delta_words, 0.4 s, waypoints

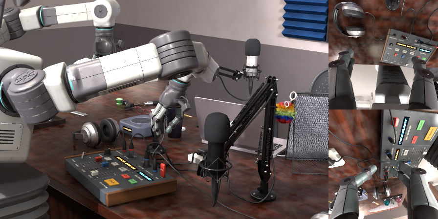R 2 507 1672, -29 95 14, -79 -15 -59, 29, tips 0 -24 145, 12 23 147, -12 23 147. L -199 385 1844, 0 100 0, 66 0 -75, 126, tips 0 75 145, 12 -74 147, -12 -74 147. Camera 1428, 0 26 97, 100 -1 0

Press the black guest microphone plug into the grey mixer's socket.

R right 10 up 10 near 1 tipaway 0 close 1t500500501i500500500m500500500 L down 1
